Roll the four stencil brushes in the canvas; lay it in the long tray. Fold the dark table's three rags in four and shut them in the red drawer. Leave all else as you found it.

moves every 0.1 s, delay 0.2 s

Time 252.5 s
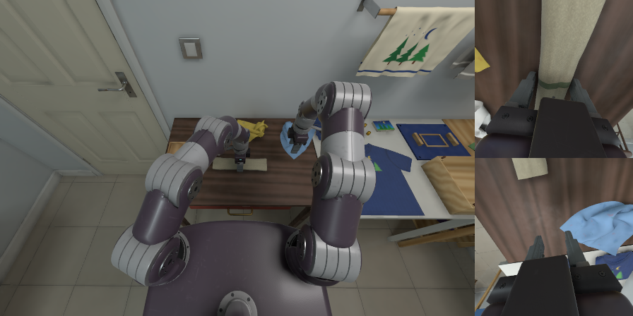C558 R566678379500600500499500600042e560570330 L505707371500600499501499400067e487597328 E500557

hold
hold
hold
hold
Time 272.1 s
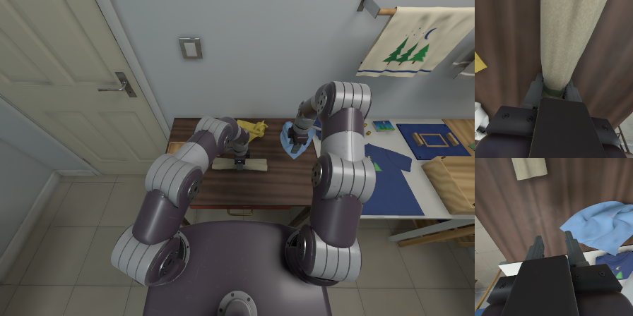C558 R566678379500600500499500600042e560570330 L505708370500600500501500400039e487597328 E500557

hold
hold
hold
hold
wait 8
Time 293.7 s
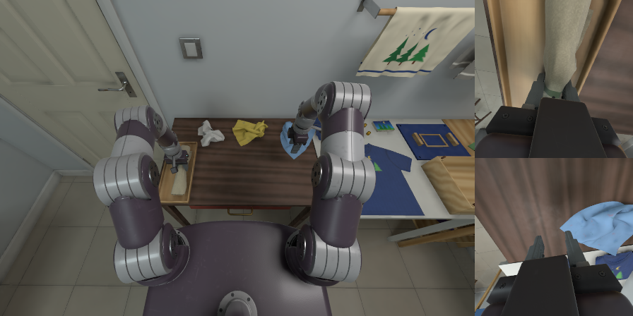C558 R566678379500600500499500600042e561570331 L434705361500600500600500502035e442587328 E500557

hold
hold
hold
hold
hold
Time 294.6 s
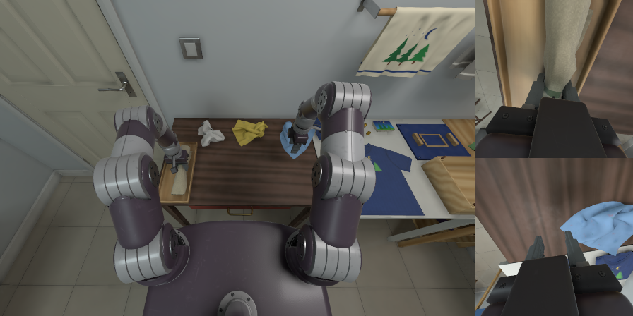C558 R566678379500600500499500600042e561570331 L434705361500600500600500502035e442587328 E500557

L500500499500500500510
L500499499500500500505
hold
hold
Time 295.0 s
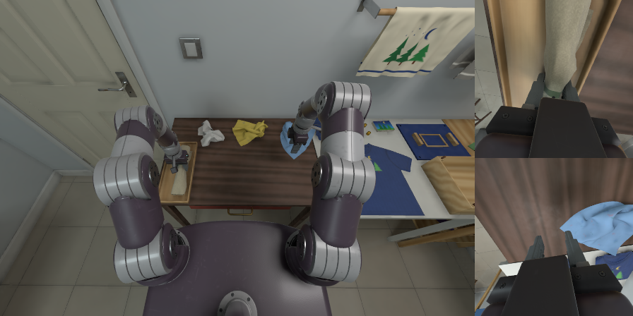C558 R566678379500600500499500600042e561570331 L434705361500600499600500502035e442587328 E500557

hold
L500500499501500500505
hold
L499499499500500500506
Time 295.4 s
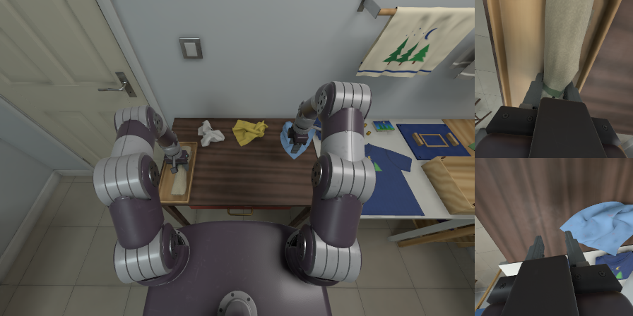C558 R566678379500600500499500600042e561570330 L434705361500600499600500502042e442587327 E500557

hold
L499499500500500500507
L499499499
L499499499500500500508
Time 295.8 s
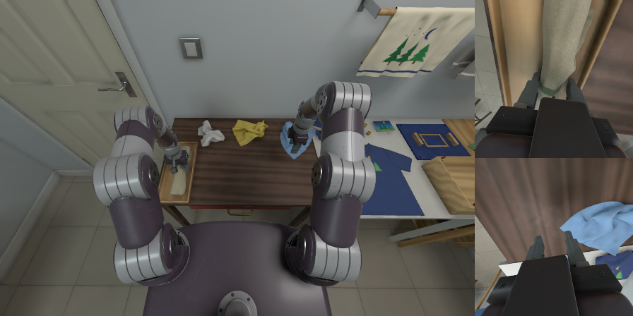C558 R566678379500600500499500600042e561570331 L434705361500600500600500502051e441587328 E500557

L499498499
L499498499500500500506
L499496499
L499494499
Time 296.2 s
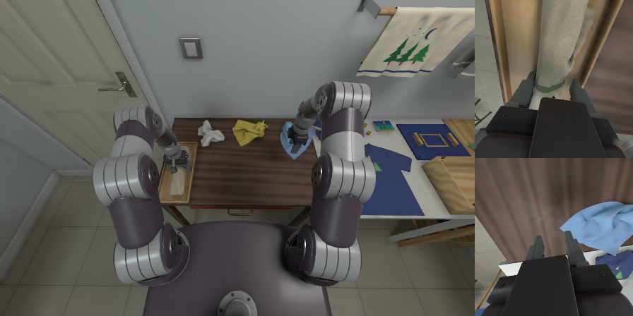C558 R566678379500600500499500600042e561570330 L433705361500600500600500502072e441587327 E500557

L499490499
L500486499
L500481499
L500477499
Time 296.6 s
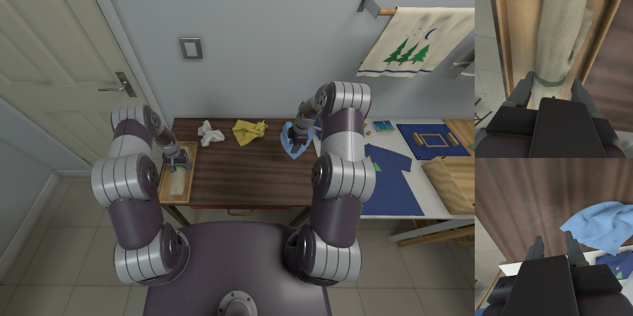C558 R566678379500600500499500600042e561570330 L433702361500600500600500502072e441585327 E500557

L500476499
L500477499
L500485499
hold
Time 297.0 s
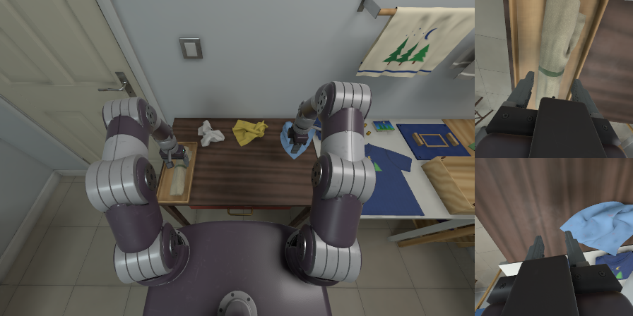C558 R566678379500600500499500600042e561570331 L433693361500600500600500502072e442578324 E500557

hold
hold
hold
hold
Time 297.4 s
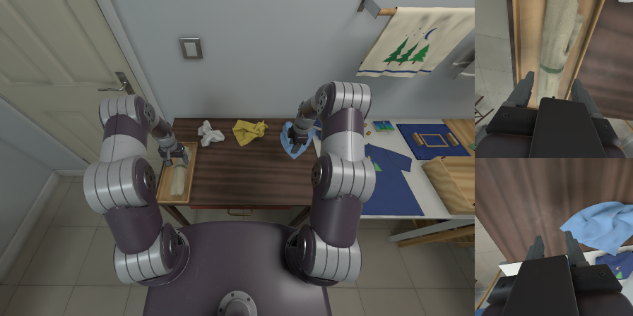C558 R566678379500600500499500600042e561570330 L433691361500600499600500502072e442575323 E500557

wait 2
R508497497 L508498500502501500500
R517495494500500500495 L517496500503503500490
R529492491 L529494500505505500500
R539490488500500500496 L539492502506507499481
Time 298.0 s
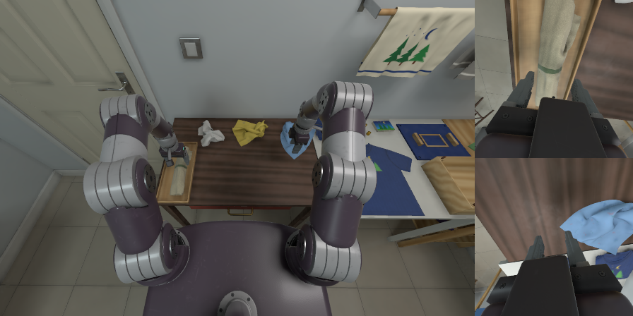C558 R569677378500600500499500600040e562570330 L435690361500600501600500501072e443575323 E500557

R545488487 L545491503507508498500
R546488486 L548492503508509498493
R542489487 L550493504509509497500
R536490489 L551494504508509497500
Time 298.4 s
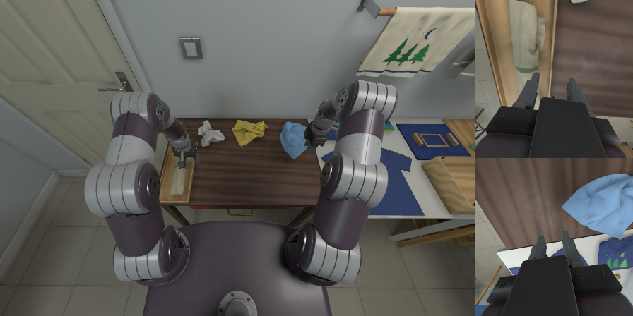C558 R584674375500600500499500600033e570567327 L450687363502599510600499491046e451571321 E500557

R527493491 L552497505508510496500
R520495492500500499497 L553499508508510496495
R516497493 L553500508508510496500
R514497494 L554500508508511495500
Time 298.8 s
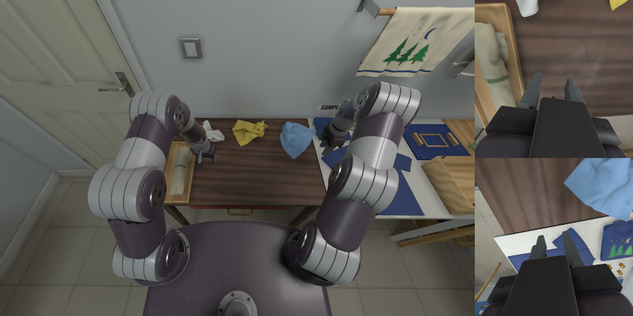C558 R598671371500600500499500600033e578566323 L471686366507597521597498477041e462569319 E500557

R513497494 L554500508509511495500
R513497493 L555499508509511495496
R513497493 L555500508508510495500
R512497494 L554499508508510495497
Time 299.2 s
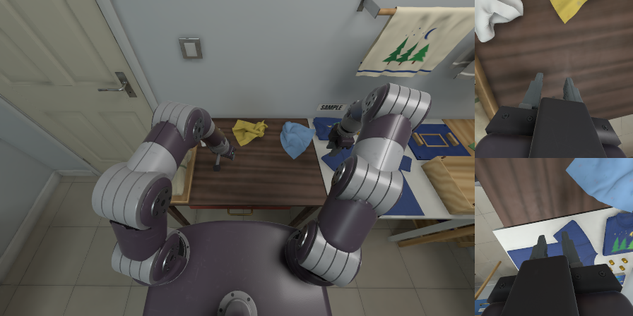C558 R605670369500600501499499600030e581565322 L493687370515594531593497462037e472573316 E500557

R512497494 L554500508509511495500
R513497493 L555500508509511495500
R512497493 L554500508508511496500
R511497494 L553499508508510496497
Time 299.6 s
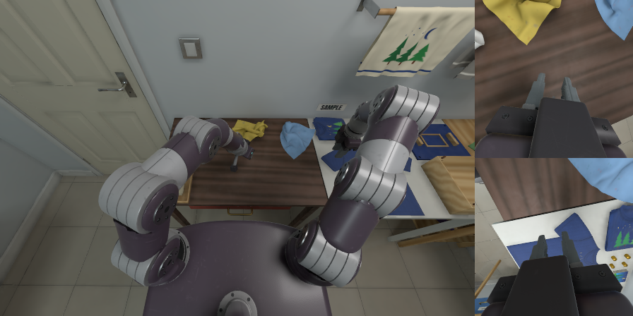C558 R610669367500600501499499600030e584565320 L516688374526589539586498449034e481581313 E500557

R509498495 L549501508507509496500
R507498496 L545503508506507496500
R504498498 L539505508505505496500
L536507508504504496500
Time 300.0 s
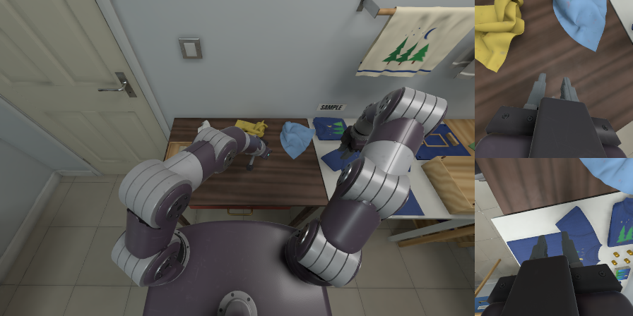C558 R615668365500600501499499600030e586566319 L534688378534584543579500439031e489590312 E500557

L534508508504503496500
L533508509503503497500
L533508509503503497500
L532509509503503497500
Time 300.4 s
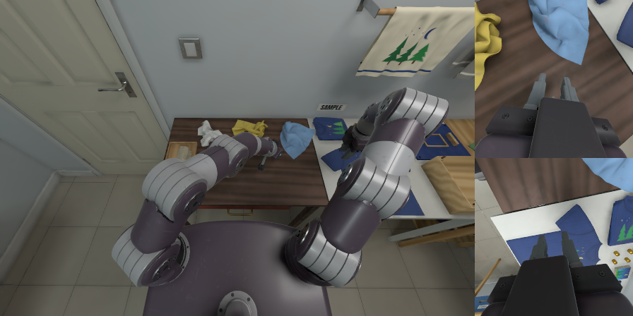C558 R616668365500600501499499600030e587566319 L550692382540580545575500434031e496599314 E500557

L532508508503503497500
L532508508503502497500
L530508508503502497500
L528507507503502497500
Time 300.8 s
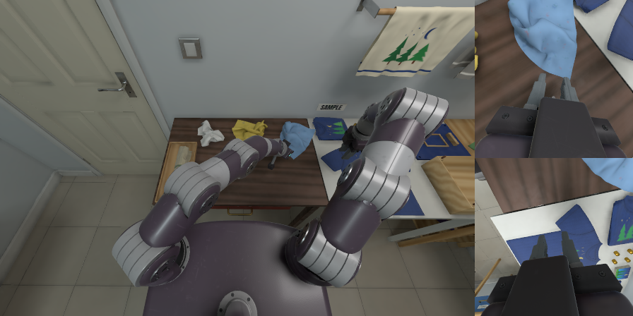C558 R616668365500600501499499600030e587566319 L565696387544577546572500431031e504607318 E500557

L522505506502502497500
L515503504
L507501502
L502500500501500499500
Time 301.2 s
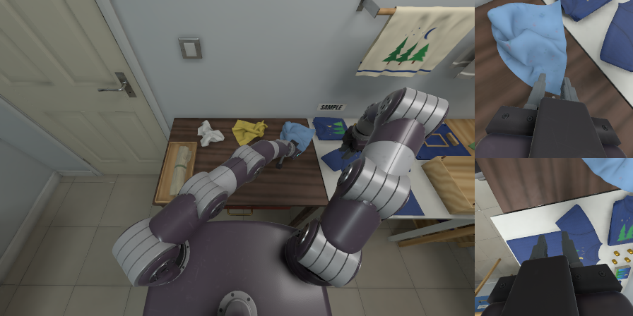C558 R616668365500600501499499600030e587566319 L576700390548574547570500429031e509617319 E500557

hold
hold
hold
hold
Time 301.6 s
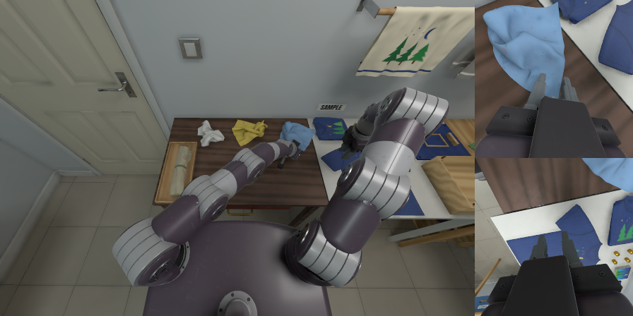C558 R616668365500600500499500600030e587566319 L577700391548573548570500429031e510620319 E500557

L497498499
L496498499
hold
hold
hold
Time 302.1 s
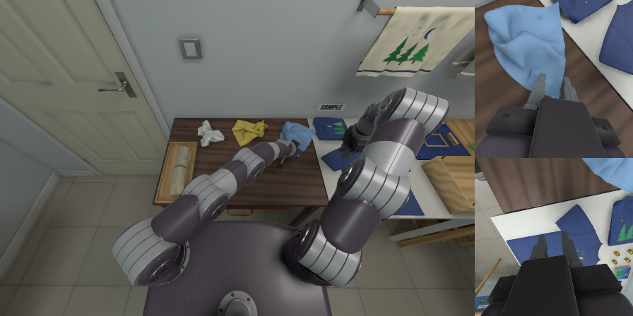C558 R616668365500600500499500600030e587566319 L577700391548573548570500429031e510620319 E500557

hold
L498500498
L498502498
L497504497
L496506497
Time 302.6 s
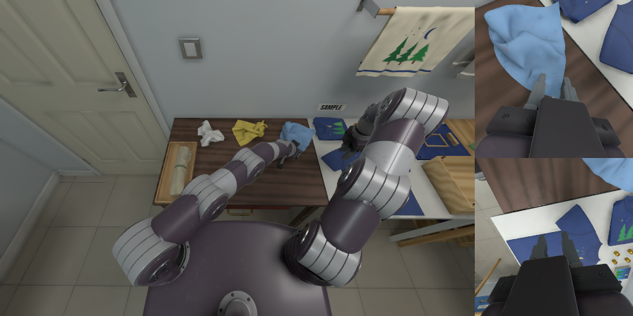C558 R616668365500600500499500600030e587566319 L577700391548573548570500429031e509620319 E500557

L496508497
L496509496
L497506497
L498503498
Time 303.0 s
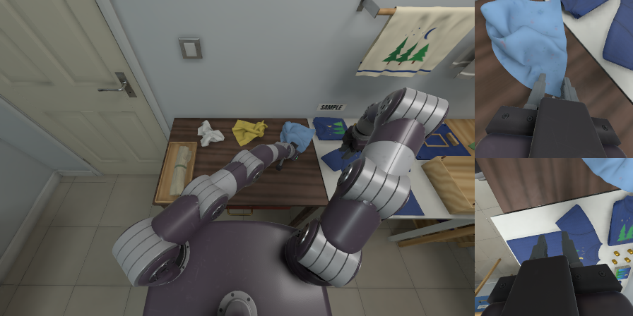C558 R616668365500600500499500600030e587566319 L576703390548573548570500429031e509622319 E500557

L498501498
hold
hold
hold
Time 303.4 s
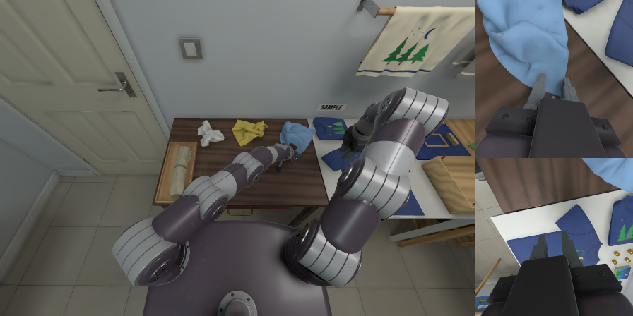C558 R616668365500600500499500600030e587566319 L576706390548573548570500429031e509624319 E500557

hold
L498500499
L498501499
L498502499
L499502498
L498503498
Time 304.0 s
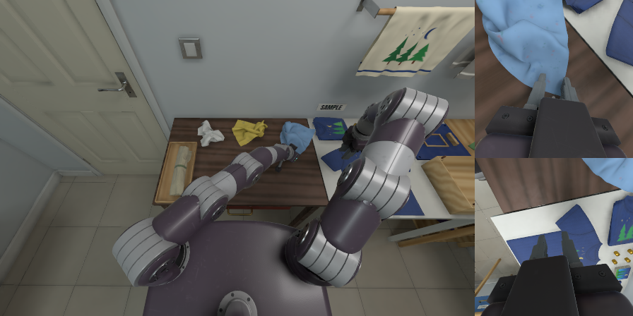C558 R616668365500600500499500600030e587566319 L576706390549573548570500429031e509625318 E500557

L498503498500500500491
hold
hold
L497503498499500501503
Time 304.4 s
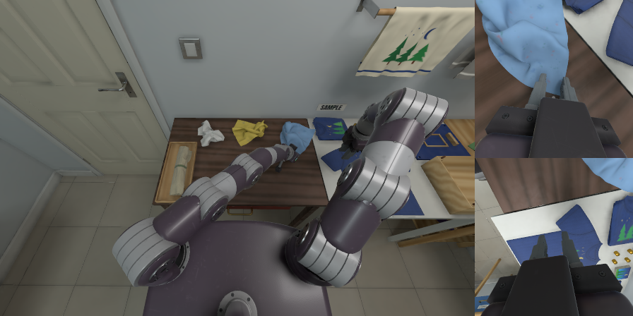C558 R616668365500600501499499600030e587566319 L576706390549573548570500429022e509626319 E500557

L497503497499500501497
L497502497500500500500
hold
hold
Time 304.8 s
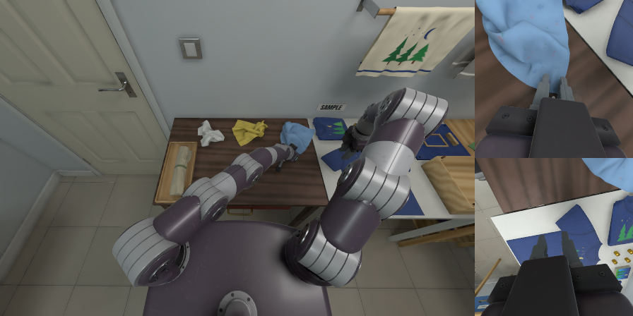C558 R616668365500600500499500600030e587566319 L576706390549573548570500429019e509626319 E500557

L497503498499500501494
hold
L497502497
hold
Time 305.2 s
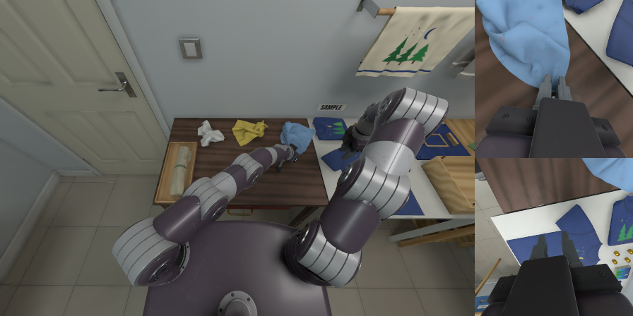C558 R616668365500600501499499600030e587566319 L576706390549573548570500429014e509626319 E500557

L498502498500500500496
hold
L497503497
hold
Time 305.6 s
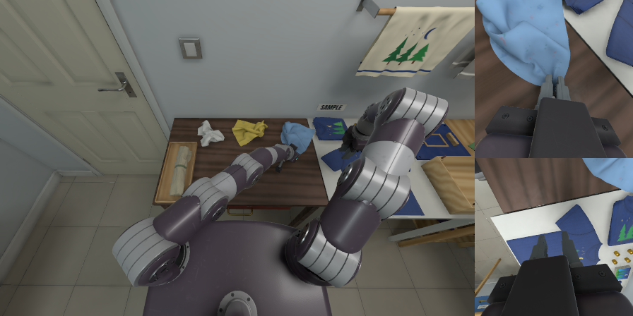C558 R616668365500600500499500600030e587566319 L576706390549573548570500429009e509626319 E500557

L497502497499500500497
hold
L497503498499501501504
hold
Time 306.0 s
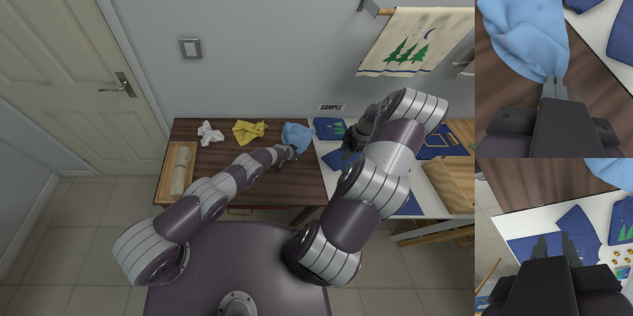C558 R616668365500600500499500600030e587566319 L576706390549573548570500429004e509626319 E500557

L497503497500500500495
R499499499
hold
L497502497499500501500
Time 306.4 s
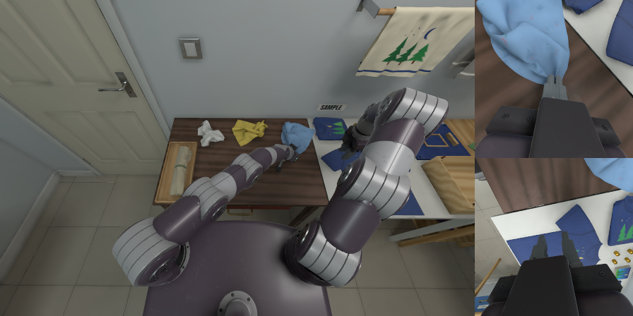C558 R616668365500600501499499600030e587566319 L576706390549573548570500429002e509626319 E500557

hold
L498503497
hold
hold
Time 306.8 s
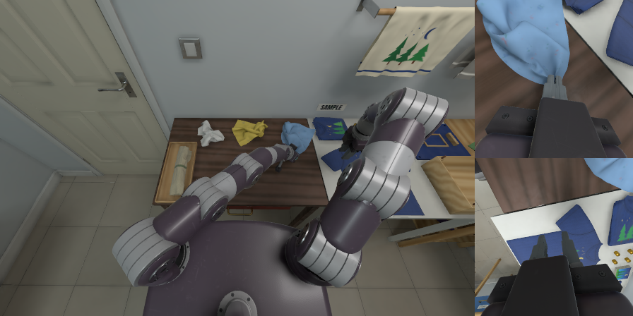C558 R616668365500600500499500600030e587566319 L576706390549573548570500429002e509626319 E500557

hold
L496501494
L494500490
L491497486498500501500
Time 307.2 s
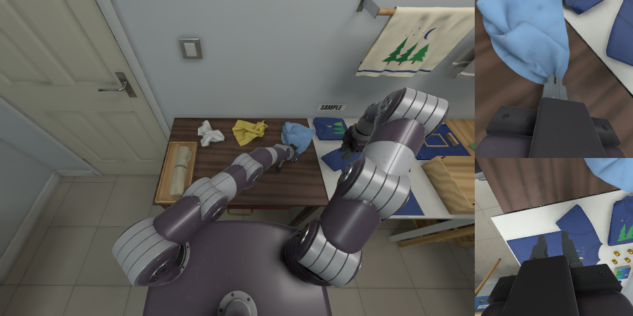C558 R616668365500600500499500600030e587566319 L576706390549573548570500429002e509626319 E500557

L487494481497501502500
R498499498 L483492476497501502500
R497499499 L480494472497501503500
R496500499 L477496468497502504500
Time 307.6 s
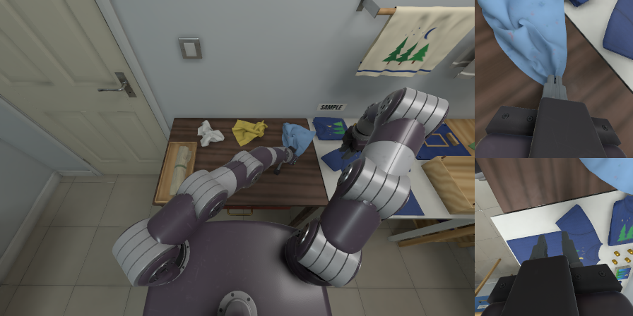C558 R616668365500600500499500600030e587566318 L572705384548575546570500428002e508620317 E500557

R496500499 L475498466496503505500
R495501499 L473499465496503505500
R495501499 L472499465496503504500
R492501499 L470499467496504504500
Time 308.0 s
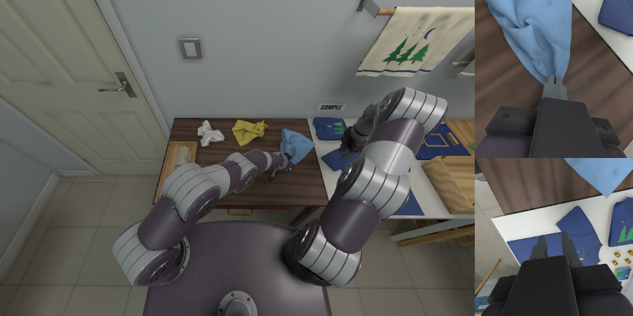C558 R615669365500600500499500600030e587566319 L564703371545579541568500426002e503612310 E500557

R489502499 L467499471496505505500
R484503500 L462500477497507505500
R480504500e495500502 L457501482497509504500e473492491
R477505500e491499503 L453501484497510504500e475487497
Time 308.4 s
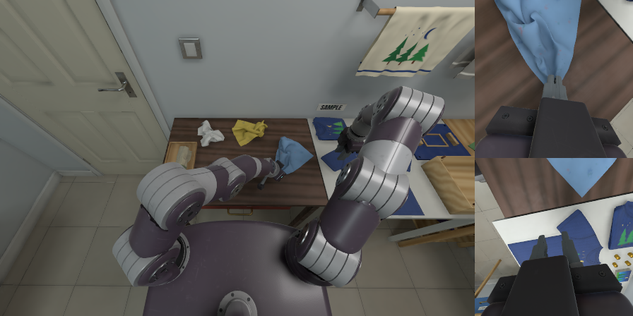C558 R611670365500600500499500600030e585565319 L552703358543583535563500422002e495607302 E500557

R476505500e490499504 L452501485497510504500e479481503
R476506499 L451500486498510504500
R475506499500500501500 L452500487498510504500
R472506499500500503500 L451501489498510504500
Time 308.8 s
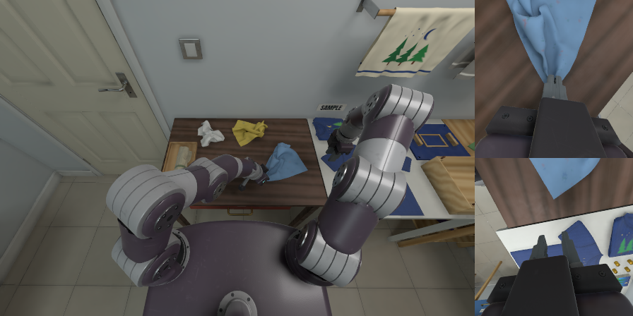C558 R602673365500600500499500600030e581565321 L534704351543586526552500414002e484602299 E500557

R470506500500500504500e495501501 L448504488497510504500e482483515
R468506500501500505500e494502501 L448505489498510503500e481484518
R466505500501500505500 L450500496499509503500
R464506500500500506500 L450501496499509503500
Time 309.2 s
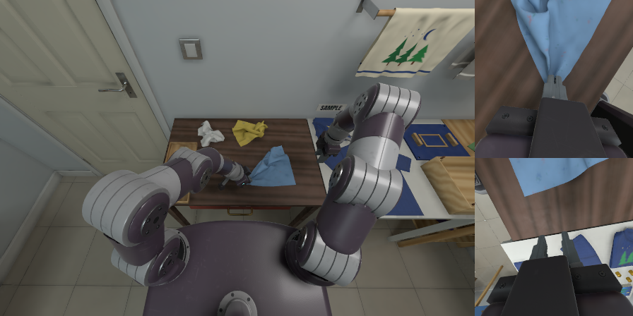C558 R591677365496600500499500600030e577566322 L514704347543589518539499408002e476595301 E500557

R464506500500500506500 L450501496499509503500
R466506499500500506500 L452502495499509502500
R469505500500500506500 L456501496500508502500
R476504500500500505500 L465501496500507502500
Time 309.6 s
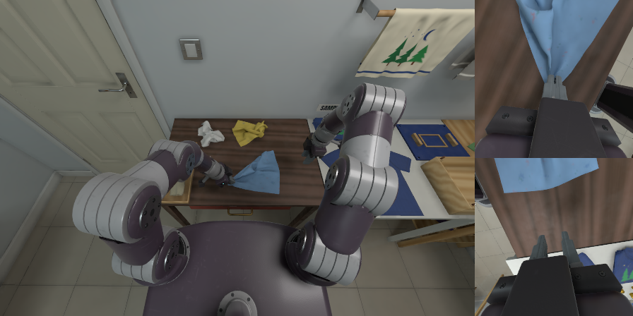C558 R577680364489599500499500600030e572566324 L494705345543590511527499404002e466592305 E500557

R483502499501500504500 L476500497500505502500
R491500499 L487500498
hold
hold
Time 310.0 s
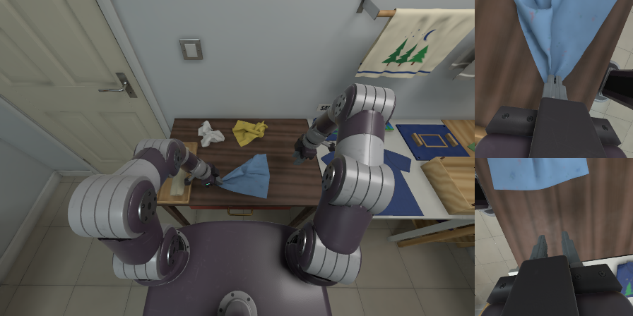C558 R568682364483599500499500600030e568567325 L482705343542590507518499402002e458591307 E500557

hold
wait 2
R500499499 L501499500
hold
hold
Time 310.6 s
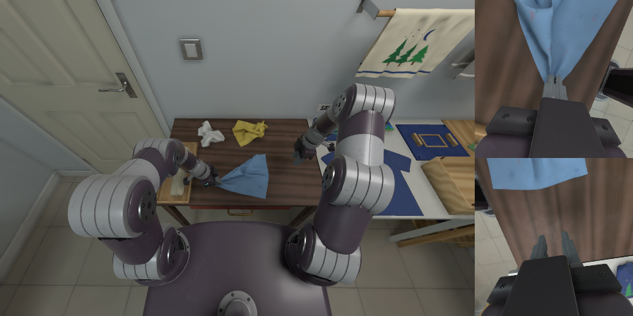C558 R567681364483598500499499600030e568567325 L481705343542591507518499402002e457591307 E500557

hold
R495501495500500501500
R489504491500501502500
R480507485500503504500
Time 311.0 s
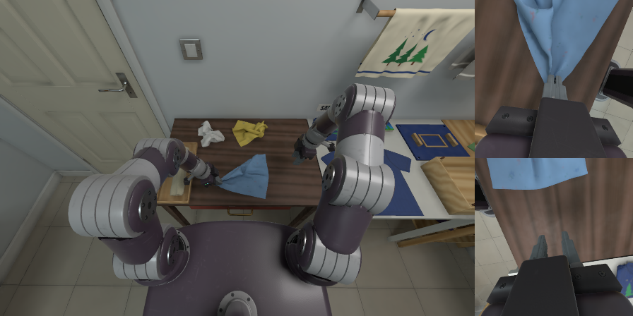C558 R568681364483598500499499600030e568567325 L482705344542591507518499402002e457591307 E500557

R473510479501504506500
R469511476501504507500
R466512474501504507500
R465513474501504507500
